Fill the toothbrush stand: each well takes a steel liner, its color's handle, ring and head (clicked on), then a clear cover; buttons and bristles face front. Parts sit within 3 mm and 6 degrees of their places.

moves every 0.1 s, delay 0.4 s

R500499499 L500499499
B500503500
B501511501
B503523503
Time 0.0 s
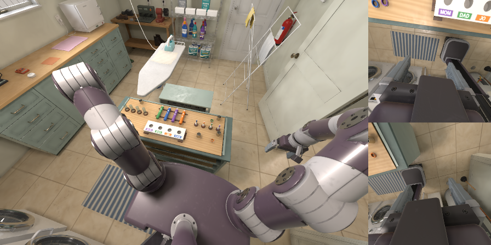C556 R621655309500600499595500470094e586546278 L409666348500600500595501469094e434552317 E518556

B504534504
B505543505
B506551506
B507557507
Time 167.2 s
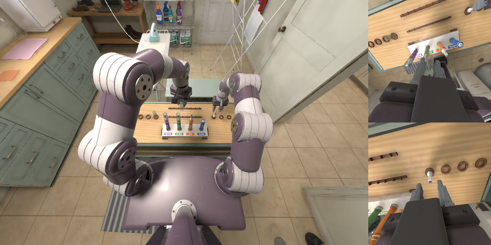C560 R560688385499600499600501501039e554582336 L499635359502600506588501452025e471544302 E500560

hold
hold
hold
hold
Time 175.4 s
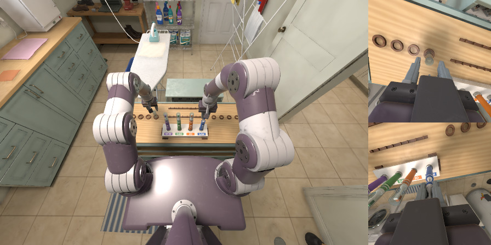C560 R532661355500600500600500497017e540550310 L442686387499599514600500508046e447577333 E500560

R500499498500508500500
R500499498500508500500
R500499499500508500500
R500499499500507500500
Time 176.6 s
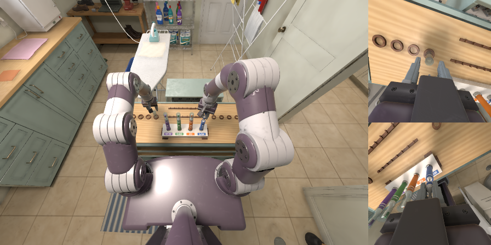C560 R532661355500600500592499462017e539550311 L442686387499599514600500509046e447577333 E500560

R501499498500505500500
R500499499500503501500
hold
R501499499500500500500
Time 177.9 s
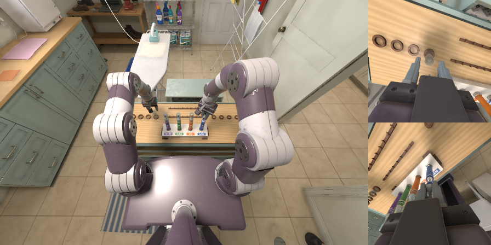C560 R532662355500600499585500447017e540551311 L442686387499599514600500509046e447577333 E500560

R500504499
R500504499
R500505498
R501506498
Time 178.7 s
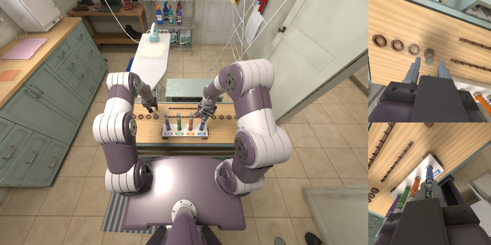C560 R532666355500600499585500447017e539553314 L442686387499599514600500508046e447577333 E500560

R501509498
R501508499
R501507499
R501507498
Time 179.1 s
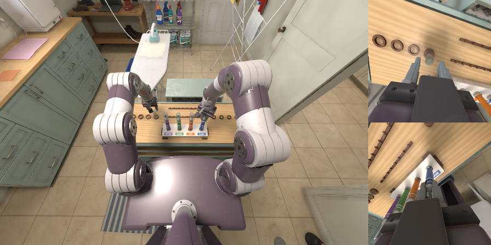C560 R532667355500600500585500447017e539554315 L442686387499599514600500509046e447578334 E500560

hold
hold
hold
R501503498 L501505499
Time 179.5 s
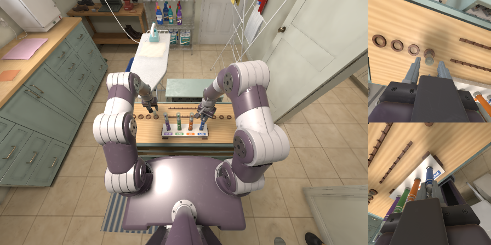C560 R532669355500600499585500447017e539555316 L442686387499599514600500509046e447578334 E500560

R501501497 L501511498
R501500498 L501520498
R501500498500500500522 L500526499
L500522498
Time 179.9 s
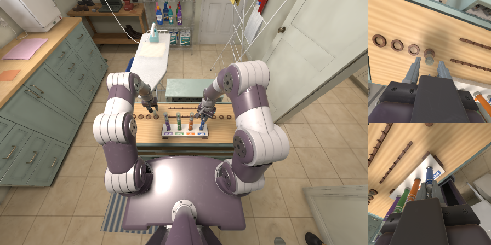C560 R532669355500600500585500447017e539555316 L442686388499599514600500509046e447578334 E500560

R500500499 L500514498501499500474
L501507498
L501502499
hold
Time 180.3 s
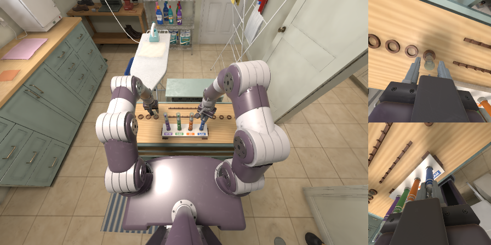C560 R532669355500600499585500447017e539555315 L442693387499599513600500508046e447584336 E500560

hold
hold
hold
hold
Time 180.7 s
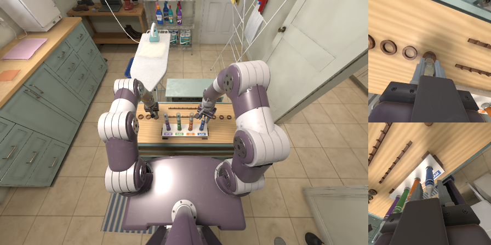C560 R532669354500600499585500447039e539555315 L442699387499599514600500509025e447587337 E500560

R500492499 L500492499
R500482499 L502482499
R500469499 L509469496500502500500
R501459498 L518460492499503500500
R504454498 L527456489499505500500
R511457499499498500500 L533458487499507500500
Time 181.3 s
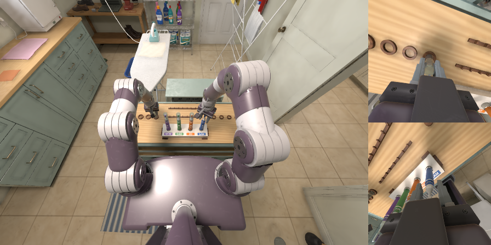C560 R532669354500600499585500447039e539554314 L442699387499599514600500509025e447586336 E500560

R527472501499493500500 L537462486499508500500
R541487503500488500503 L539465486499509500500
R548500504500485499500 L541467485498511500500
R548510504500483499500 L543467484498512499500
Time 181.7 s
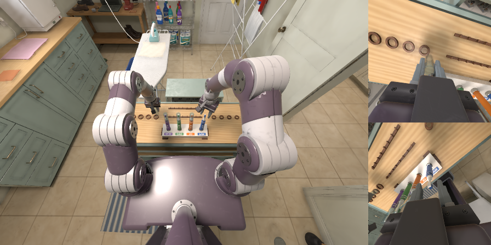C560 R533652354500600500585500447039e541546305 L450682384499599515600500505025e452573331 E500560

R547517503500482499500 L543468484499513499500
R546521502501482499500 L542468484499514499500
R546523502501483499500 L542468484499514499500
R546524502501484499500 L542468484499514500500
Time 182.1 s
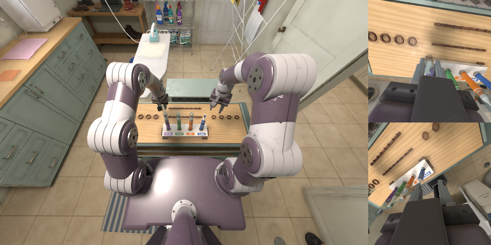C560 R546644356499600500591500458042e548543303 L464668379500599514600501493025e460561322 E500560

R540529502501488499500 L542468484499514500500
R530533502501492498500 L542468484500513499500
R518529501 L542470483500513499500
R507520499500499499500 L543474483500513499500
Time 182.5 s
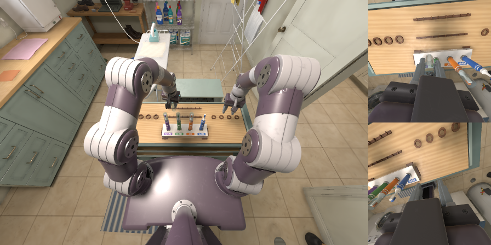C560 R568653357499600500599501487042e557548309 L485653372504599513596500471025e467552313 E500560

R500510498 L546483482500513499500
L548491481500513499500
L545498482500511499500
L538503484500508499500
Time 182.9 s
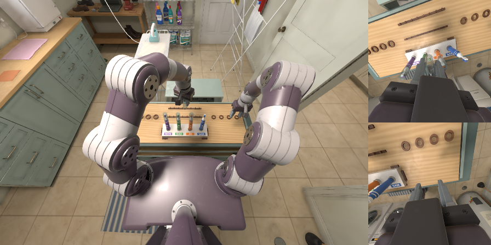C560 R581665358500600500600500500042e565557316 L501641366505599512589501455025e473547305 E500560

L525509490500504499500
L511512495500502499500
L503508497
hold
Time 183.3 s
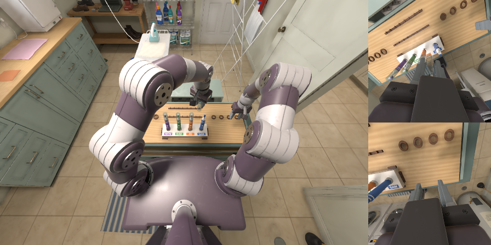C560 R582669358500600500600500500042e566558317 L524635358508599511578501437025e481548303 E500560

R499499499
L499499499
hold
hold
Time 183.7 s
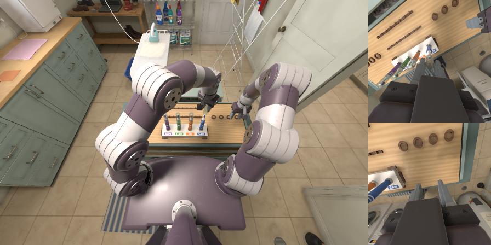C560 R582669358500600500600500500042e565558317 L531639355509599511575500434025e485550303 E500560

L498499499
R498498499
L498499499
hold
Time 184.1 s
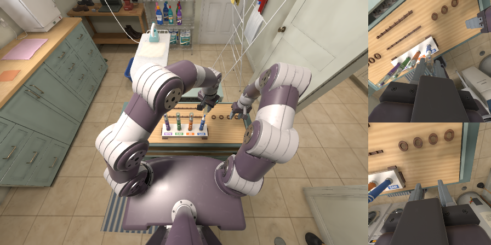C560 R582669359500600500600500500042e566558317 L531639355509599511575500434025e485550303 E500560

hold
R493496498 L498492499
R486491498 L495484499500499500500
R474483497500502500500 L480480500500497500500
R465477496500503500500 L464480501500494500500
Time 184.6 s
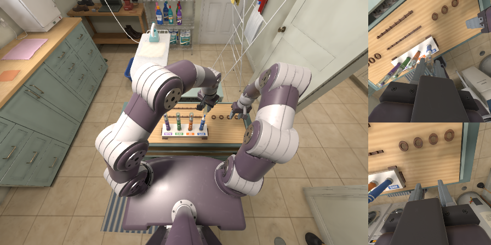C560 R582669359500600500600500500042e566558317 L531639355509599511575500434025e485550303 E500560

R459474495500504500500 L453487501499490500500
R457473495500505500497 L448494502499486501500
R457473495500505501500 L447497503500485501500
R458474495500505501500 L448498503500484501500
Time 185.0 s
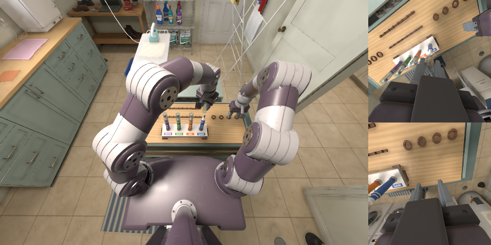C560 R575665358500600500600500499042e561555315 L527634356509599511576500436025e481547301 E500560

R456477495499505501500 L447498503500484501500
R454482495499504501500 L447498503500485501500
R455488496500504501500 L450500502500488501500
R460495496500503501500 L456503502500491501500
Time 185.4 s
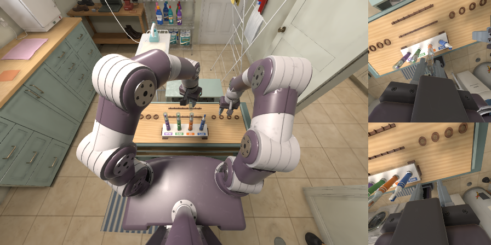C560 R561656357501600501600499493039e552547308 L509630357508599512586499449025e471542297 E500560

R474504497500502501500 L472509501500494502500
R489510498 L487512500
R497507499 L496508500
R500502498
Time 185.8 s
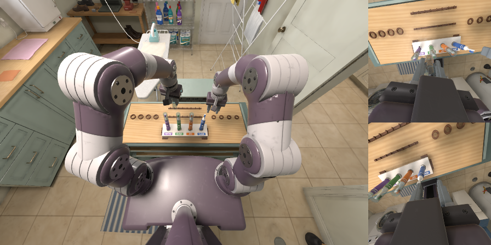C560 R539646355501600501599499485039e543543303 L484630358505599513596499471025e462539294 E500560

hold
hold
hold
hold
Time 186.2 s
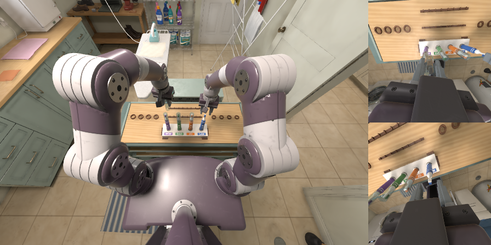C560 R532649354501600500599499483039e540545304 L476634359503599513597500476025e460540295 E500560

R500500500 L501500499
R501500500
hold
R500499499
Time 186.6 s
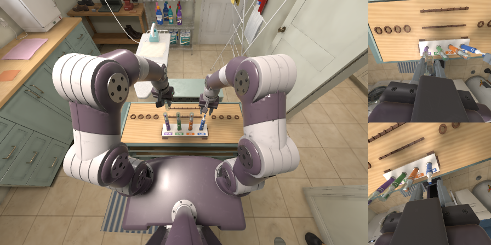C560 R532649354501600501599500483039e540545304 L476634359503599513597500476025e460540296 E500560

hold
hold
R500504499
R500511499
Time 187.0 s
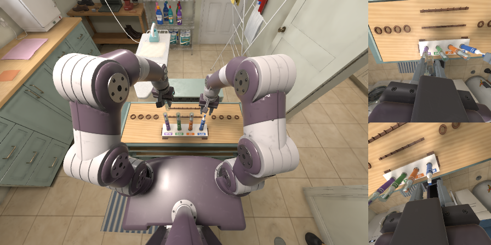C560 R532649354500600500599500483039e540545304 L476634359503599513597500476025e460540295 E500560

R500521499
R500528499
R500532498
R500530499500500500500 L500499499
R500522499
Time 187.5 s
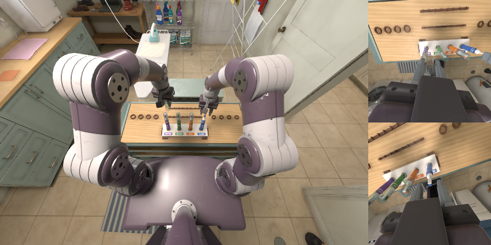C560 R532651355500600500599500483039e540546306 L476634359503599513597500476025e460540296 E500560

R500513498
R500506498
R500502499
hold
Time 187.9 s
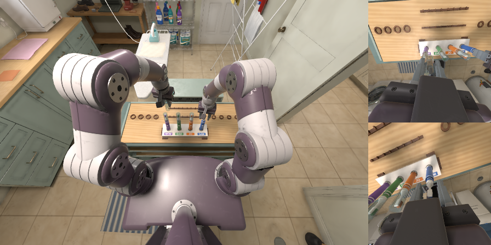C560 R532664354501600500599499483039e539553313 L476634359503599513597500476025e460540295 E500560

hold
R500499499500500500471
hold
hold
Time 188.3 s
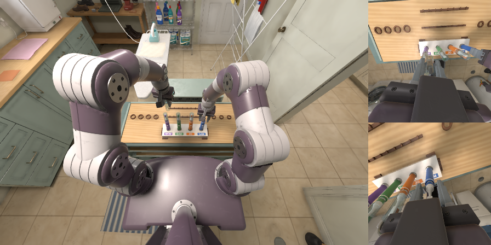C560 R532669354500600500599500483039e538555315 L476634359503599513597500476025e460540295 E500560

hold
hold
hold
hold
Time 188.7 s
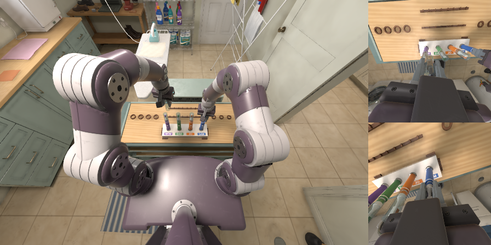C560 R532669354500600500599500483018e538555315 L476634359503599513597500476025e460540295 E500560

R500500499
R500501499
hold
R500502499
R501502499500498500500
R501502499500496500500
R500502498500494500500
R500502498500492500500
R500502498500492500500
R500502498500493500500
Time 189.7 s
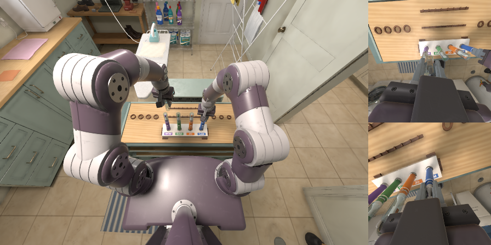C560 R532669355500600500599500485018e538555316 L476634359503599513597500476025e461540296 E500560

R500502498500495500500
R501502499500497500500
R501502499500498500500
hold
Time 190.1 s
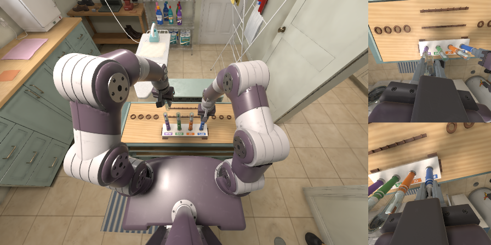C560 R532669355500600500600500496018e538555316 L476634359503599513597500476025e460540296 E500560

R500502498
hold
L499499499
R500501498 L493500498500498500500
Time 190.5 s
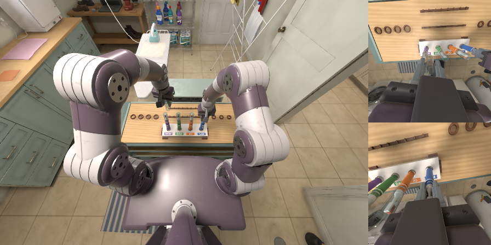C560 R532669355500600500600500500018e539555316 L476634359503599513597500476025e461540296 E500560

R500500498500500500536 L483501497500495500500
L469502495500491500500
R500499499 L457505494500487500500
R500498497501497500500 L454514493500484500500
R500497496503495500500 L456523494500484501500
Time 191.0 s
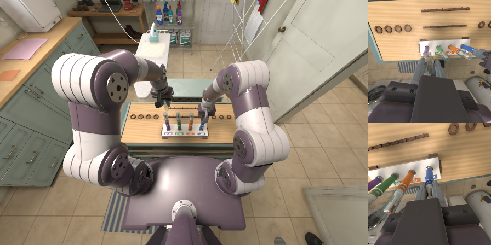C560 R532669355500600500600500500018e538555315 L474634359503599513598500478025e460540295 E500560

R501496494507492501500 L467535495500488501500
R502496493510491501500 L478544496501493501500
R502497494514493501500 L486549496501496502500
R502497495517496502500 L491550497501497501500
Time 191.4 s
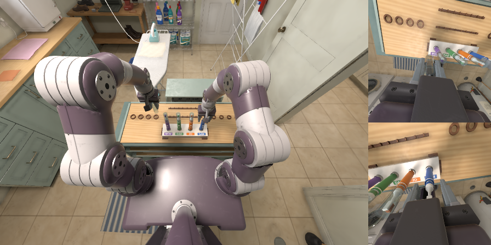C560 R532669354500600501600500503054e539555315 L456639357502599513600499498025e455539294 E500560

R501497496517498503500 L493550497501498500500
R500498497516498503500 L493548497501498500500
R500503499517498502500 L493548497501498501500
R501507500518500502500 L493549498
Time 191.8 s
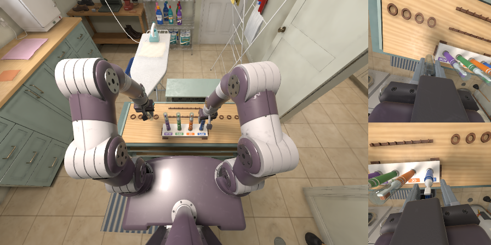C560 R533668352497598519599500515054e540551309 L447659356499599513600500509025e451546304 E500560

R501508500518500503500 L494546498501499500500
R501509500518500503500 L495540497
R501509500519500503500 L497529497
R500509500519500503500 L499517498
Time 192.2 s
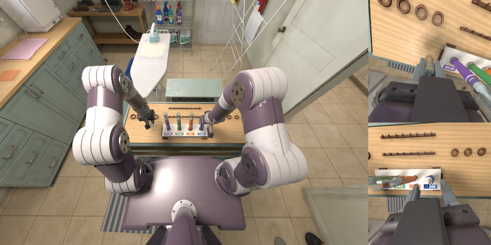C560 R532668351493591540598500517054e541551303 L444678355499599513599500512025e448559317 E500560

R500509500519500503500 L500511498500500500500
R500509500518500503500 L500508499
R500511502518500503500 L501505499
R500513504519500503500
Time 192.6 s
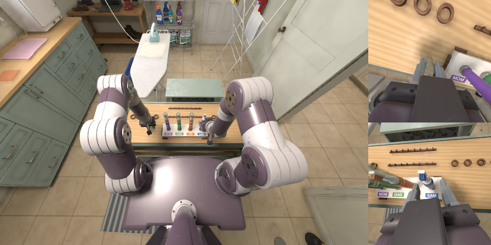C560 R533673352489574566599500517054e540560306 L442696355499599514599500512025e445573325 E500560

R499515505519500503500
R499515505518500503500
R499515505517500503500
R499514505516499503500
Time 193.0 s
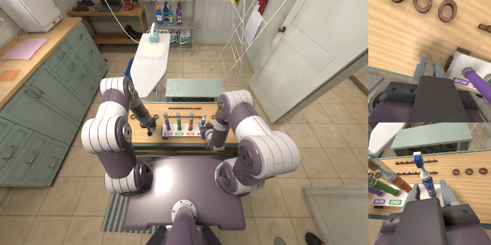C560 R532677353486553584599500517054e539576312 L441699355498599514599500513025e445576326 E500560

R498511505512499502500e498540517
R499509505508500501500
R499506503504500501500
R500501501
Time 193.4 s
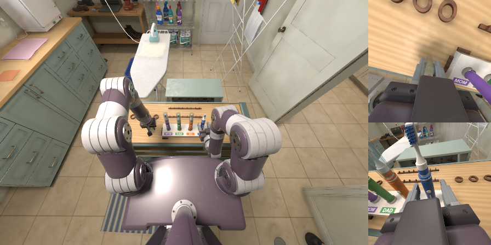C560 R532684356484528595599500517054e538599314 L441699355499599514599500513025e445576326 E500560

hold
hold
R498499501500499500492 L501500500500500500521
R497499502500496500500 L501498500
